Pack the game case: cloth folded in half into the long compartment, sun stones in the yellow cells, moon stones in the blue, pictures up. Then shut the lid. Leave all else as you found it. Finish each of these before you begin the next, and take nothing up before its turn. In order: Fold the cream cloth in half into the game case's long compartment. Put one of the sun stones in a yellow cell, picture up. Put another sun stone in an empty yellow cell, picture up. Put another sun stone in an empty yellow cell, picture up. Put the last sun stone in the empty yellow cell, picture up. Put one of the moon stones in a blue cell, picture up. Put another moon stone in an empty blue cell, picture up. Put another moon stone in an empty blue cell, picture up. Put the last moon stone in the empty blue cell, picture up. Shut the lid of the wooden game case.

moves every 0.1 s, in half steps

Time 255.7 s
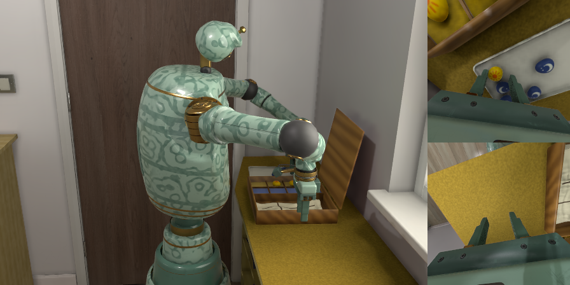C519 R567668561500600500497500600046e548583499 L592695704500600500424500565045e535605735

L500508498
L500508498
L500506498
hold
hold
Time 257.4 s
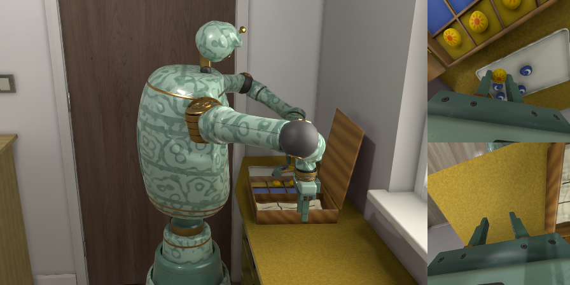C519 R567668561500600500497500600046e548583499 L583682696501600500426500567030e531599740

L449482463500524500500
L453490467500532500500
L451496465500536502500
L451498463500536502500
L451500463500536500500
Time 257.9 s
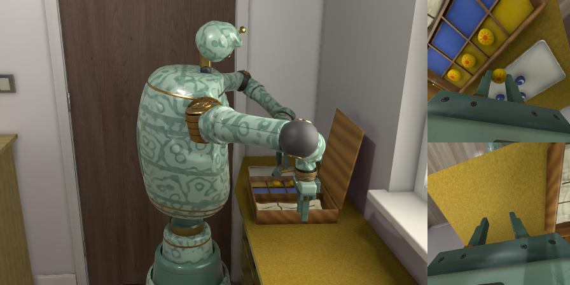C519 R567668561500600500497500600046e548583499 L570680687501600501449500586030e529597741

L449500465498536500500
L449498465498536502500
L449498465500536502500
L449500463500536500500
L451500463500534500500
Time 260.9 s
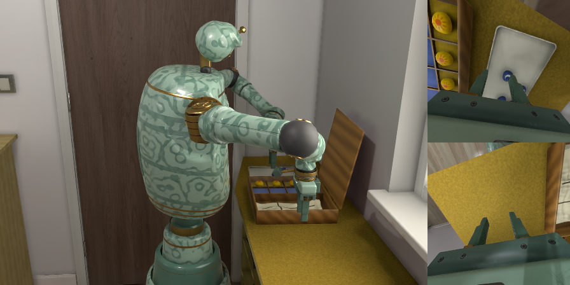C519 R567668561500600500497500600046e548583499 L564684704500600499497501600046e516594748

L525540551
L519536539
L511522522
hold
hold
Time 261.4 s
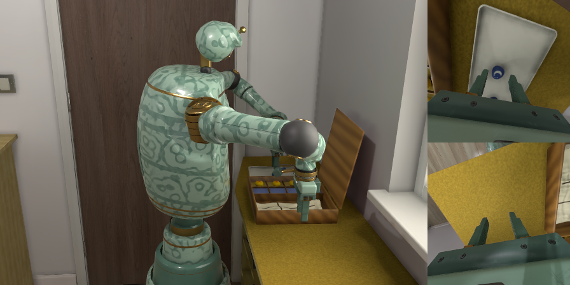C519 R567668561500600500497500600046e548583499 L567691711500600499497501600046e517596747

hold
L502512498
L504526498502500502500
L502530500e522506491
L500526500
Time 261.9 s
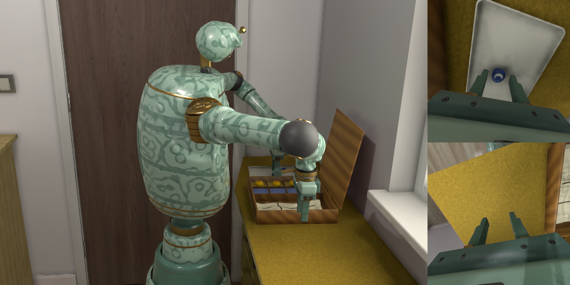C519 R567668561500600500497500600046e548583499 L568696711499600501497499600046e520598746

L500514500
hold
hold
L498500500500500500470
hold
hold
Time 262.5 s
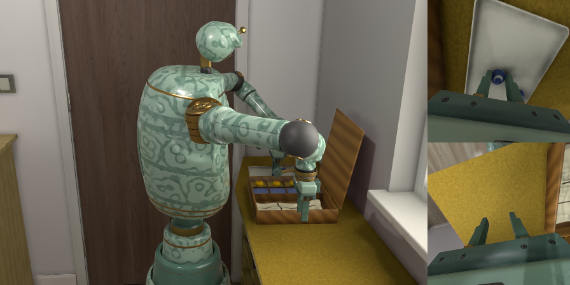C519 R567668561500600500497500600046e548583499 L568697710499600501497499600029e521598745

hold
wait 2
L502472498
L504444490
L517432466
L532434443498500500500
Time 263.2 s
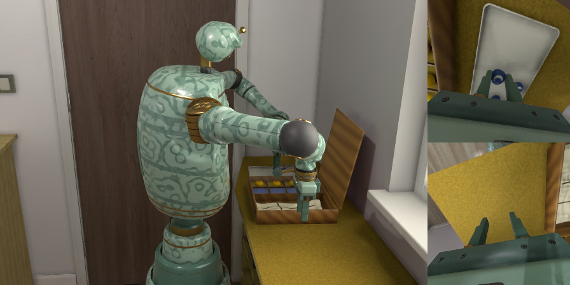C519 R567668561500600500497500600046e548583499 L569688708500600500497499600029e520595746

L546450423
L550468409
L553484405
L555494403500500498500
L553500403
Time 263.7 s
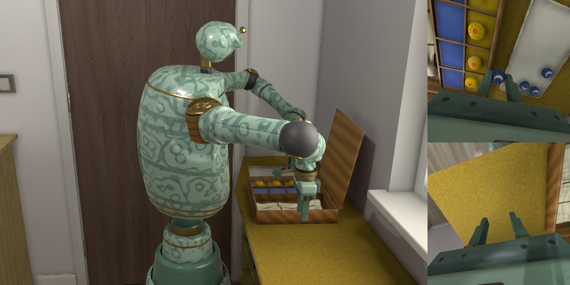C519 R567668561500600500497500600046e548583499 L582680684499600500497500600029e539595734

L555500403
L555498403
L551502407
L538516429
L525530455
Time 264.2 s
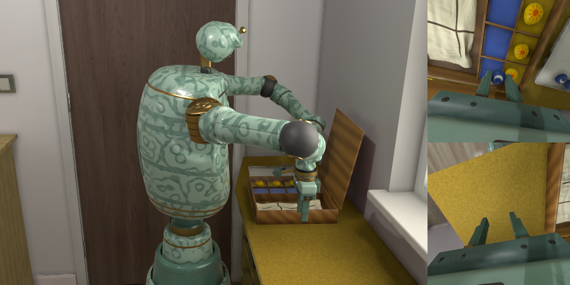C519 R567668561500600500497500600046e548583499 L595681660500600500497500600029e555598714

L513540480
L504542496500500498510
L500528502500500500506
hold
hold
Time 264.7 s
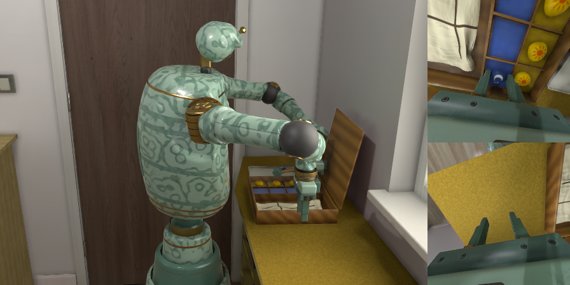C519 R567668561500600500497500600046e548583499 L597689657500600500497500600035e557603710

L498498500
hold
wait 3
L498476500
L498456504500498498500
L495454524500492498500
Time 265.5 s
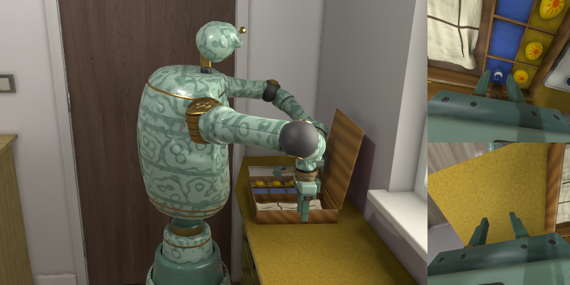C519 R567668561500600500497500600046e548583499 L597686657500600500497500600035e557600711

L493466550500484500509
L488480580500476502500
L483494602500470500504
L483500612500466500500
L485500612500466500500
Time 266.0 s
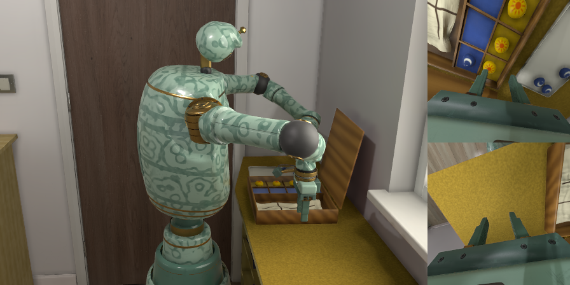C519 R567668561500600500497500600046e548583499 L594680679501600500474500597046e546597727

L489502612500464500500
L493508610500466500500
L495522598500476500500
L496536582502488500500
L498544566
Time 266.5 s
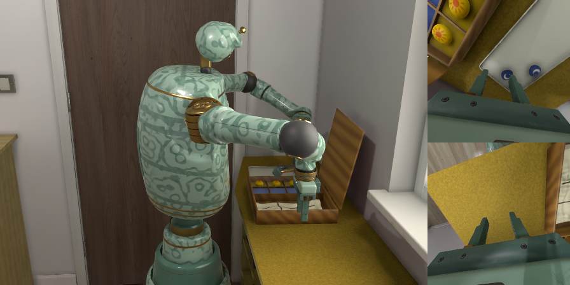C519 R567668561500600500497500600046e548583499 L593685706501600499452501587046e534598738

L497542552
L497526530500500500500
hold
hold
hold
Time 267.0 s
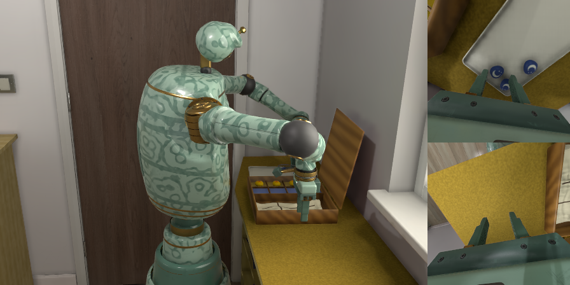C519 R567668561500600500497500600046e548583499 L592691713500600500451501587046e533600738

hold
L504512498
L506524496
L504528496
L500524500502500500500
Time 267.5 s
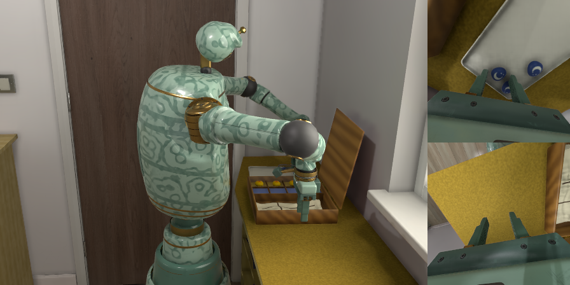C519 R567668561500600500497500600046e548583499 L593695713500600500451500587046e534603736

L500516500
L500506500500500500500
hold
L498498500
L498498500500500500470
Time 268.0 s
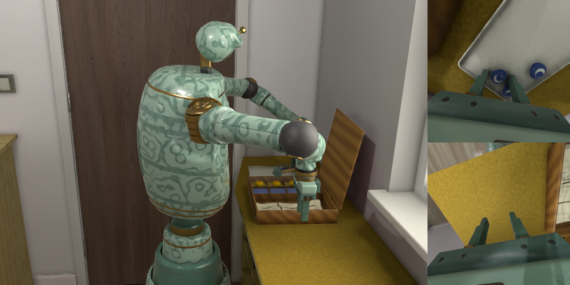C519 R567668561500600500497500600046e548583499 L593697713500600500451500587046e535604736

hold
hold
hold
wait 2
L500472498
L498446490
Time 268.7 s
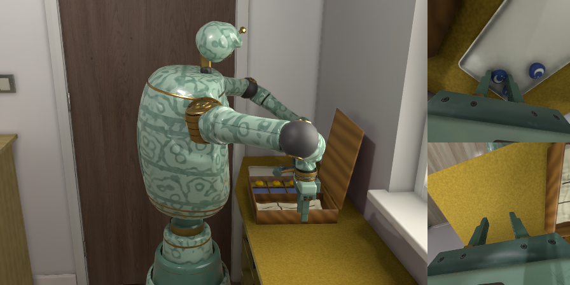C519 R567668561500600500497500600046e548583499 L593695712500600500451500587032e535603736

L493432466
L486434440500502500500
L482448419500510500500
L481466407500520502500
L479484399498528502500
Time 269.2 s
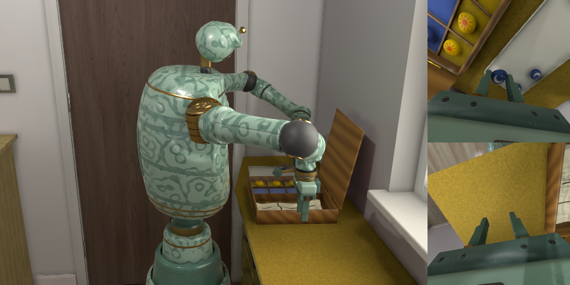C519 R567668561500600500497500600046e548583499 L590680696500600501458499591032e536596736

L477494395498534500500e541492467
L475500393498536500500e545496459
L477498393500536500500e547502453
L475500393500534500500
L477502399500530500500
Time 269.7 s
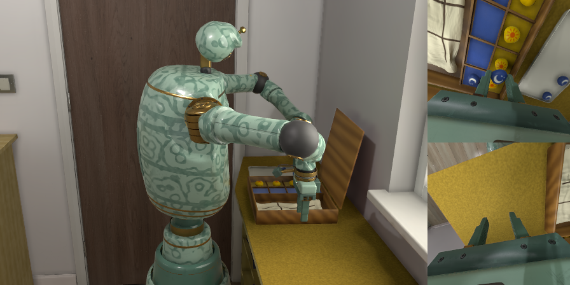C519 R567668561500600500497500600046e548583499 L583680668500600501489499599032e548596725

L482516421498520500500
L489530450
L495540478
L496542496500500500510
L498526502500500500506
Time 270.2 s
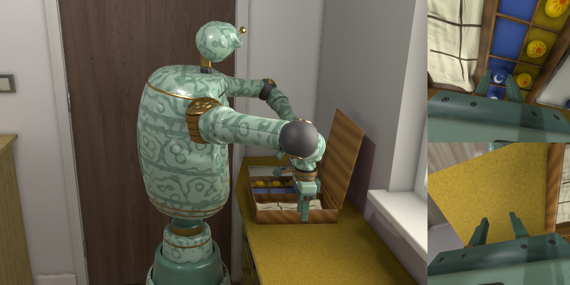C519 R567668561500600500497500600046e548583499 L580688656500600500498500600042e553602716

L500508500
hold
hold
hold
L500496502
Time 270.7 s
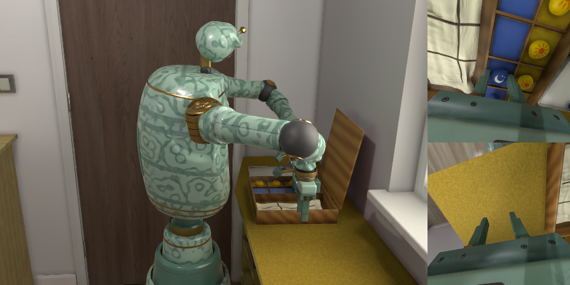C519 R567668561500600500497500600046e548583499 L580689656500600500498500600038e553603716

L500476500
L500458502500498500500
L498454514500492500500
L497464530500484500500
L497478550500474500500
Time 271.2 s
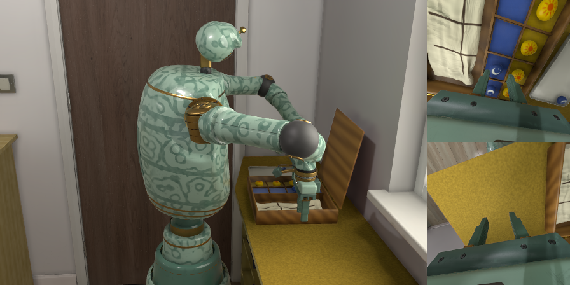C519 R567668561500600500497500600046e548583499 L580681659500600500492500600038e551597720

L496492564500466500503
L498500570500462500500
L496500570500462500500
L496500570500462500500
L496500570500462500505
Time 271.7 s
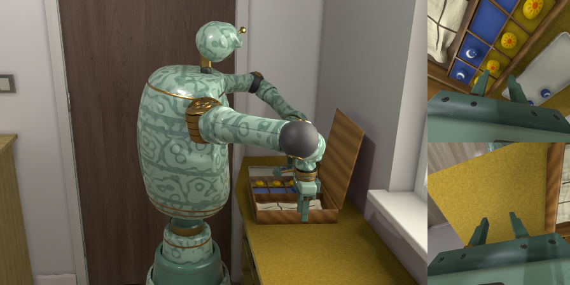C519 R567668561500600500497500600046e548583499 L580680677500600500459500591041e540597733

L496500570500462502500
L496500570500462500500
L496500570502462500500
L496498570502462500500
L496498570500464500500
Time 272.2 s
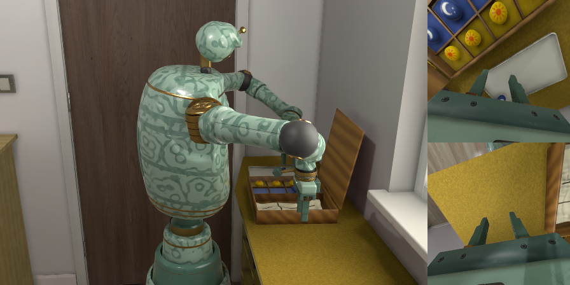C519 R567668561500600500497500600046e548583499 L579680694500600500432500573046e529596741

L496500570500464500500
L498506568500462500500
L498512566500464500500
L496522566502476500500
L496532568502488500500
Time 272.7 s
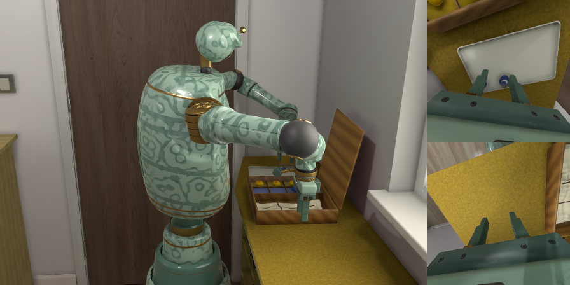C519 R567668561500600500497500600046e548583499 L579683714500600500411500546046e520597746

L496542562
L497540552
L497524530
L498508510
hold
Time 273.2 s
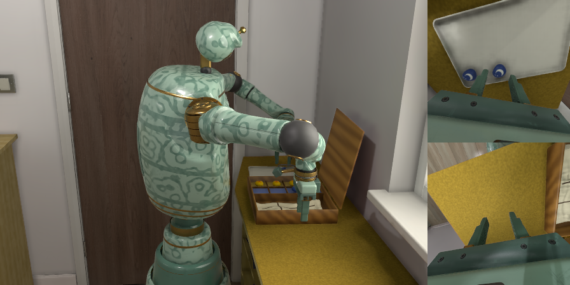C519 R567668561500600500497500600046e548583499 L578691725500600500410500545046e518599746

hold
L498512496
L496524494
L494528496
L496524500
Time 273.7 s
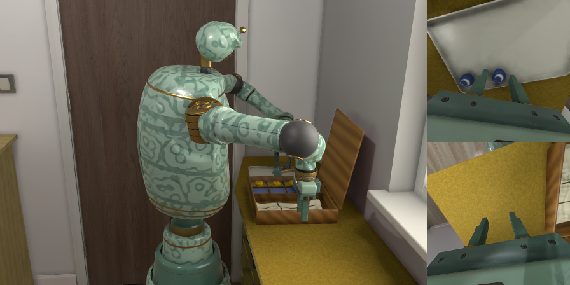C519 R567668561500600500497500600046e548583499 L578696724500600500411500545046e519601745

L498514500
hold
L500500500
L500500500500500498470
hold
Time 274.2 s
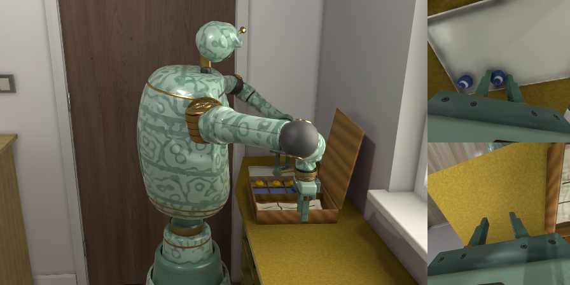C519 R567668561500600500497500600046e548583499 L578697724500600500411500545032e520602745

hold
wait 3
L498470498
L498442490
L493430462500500502500
L486434436500502502500
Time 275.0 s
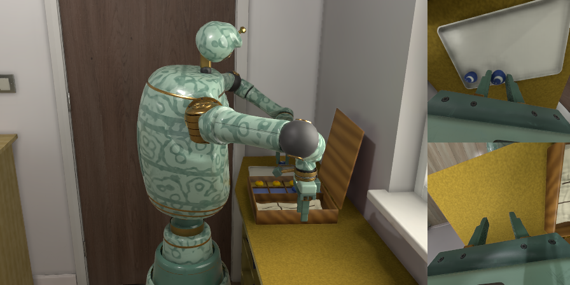C519 R567668561500600500497500600046e548583499 L577689722501600500410501545031e517598747

L486450430500510502500
L486472436500520502500
L486488438500530500500e520490493
L486494438500536500500e526494489
L488496436498538500500
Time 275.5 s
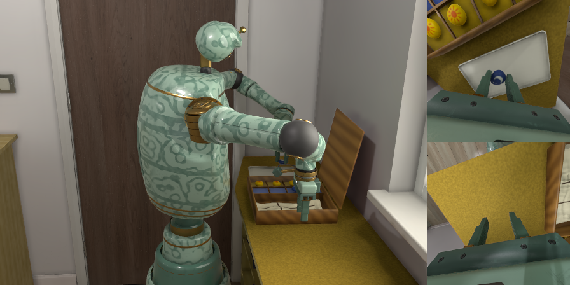C519 R567668561500600500497500600046e548583499 L573680703500600501422500562031e521595745

L486498436498538502500
L486500436500538500500
L486500436500538500500
L486498436498538500500
L486498434498538500500
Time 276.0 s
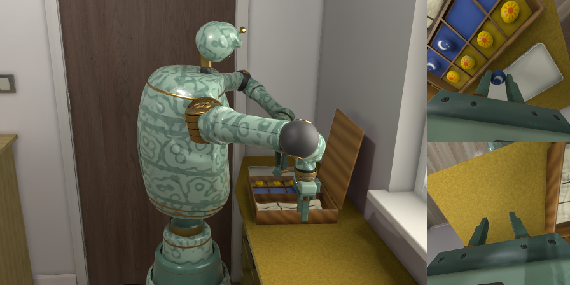C519 R567668561500600500497500600046e548583499 L569680686500600500448500586031e529597741

L486500436500538500500
L486500436500540500500
L484498436498538500500
L484498436498538500500
L486498434500536500500
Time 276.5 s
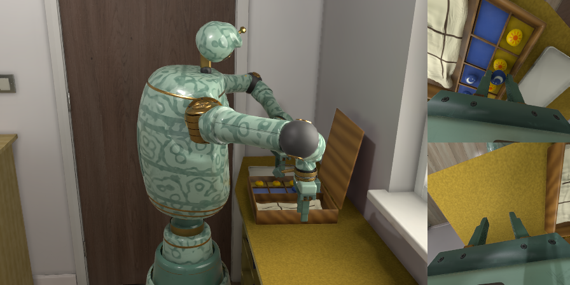C519 R567668561500600500497500600046e548583499 L565680669500600500482500598031e541598732

L486502436500532500500
L488514444500520500500
L489530456
L493542474
L496542492500500500510
